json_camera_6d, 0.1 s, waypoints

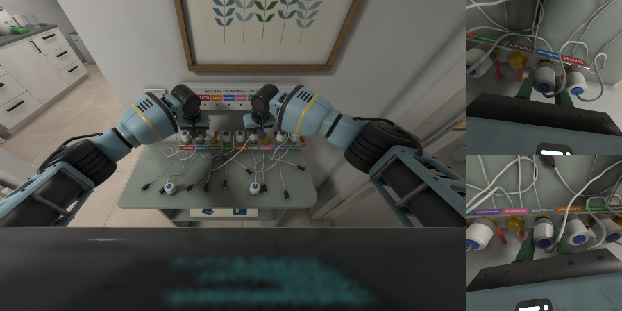R 91 -89 679, -5 42 90, -98 17 -13, 36. L -149 -91 680, 0 41 91, -100 0 0, 36. Base. Head 0 51. Camera 605, 0 -63 -77
{"right": {"position": [0.091, -0.089, 0.679], "rotation": [0.210, 0.890, -0.405, -0.976, 0.169, -0.135], "gripper": 0.036}, "left": {"position": [-0.149, -0.091, 0.680], "rotation": [0.004, 0.912, -0.410, -1.000, 0.004, -0.001], "gripper": 0.036}, "base": [0.000, 0.000, 0.000], "head": [0.000, 0.883]}

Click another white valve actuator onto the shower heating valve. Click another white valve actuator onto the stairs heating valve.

{"right": {"position": [0.091, -0.076, 0.696], "rotation": [0.208, 0.891, -0.403, -0.976, 0.164, -0.141], "gripper": 0.000}, "left": {"position": [-0.149, -0.076, 0.697], "rotation": [0.000, 0.911, -0.413, -1.000, 0.002, 0.003], "gripper": 0.000}, "base": [0.000, 0.000, -0.001], "head": [-0.001, 0.881]}
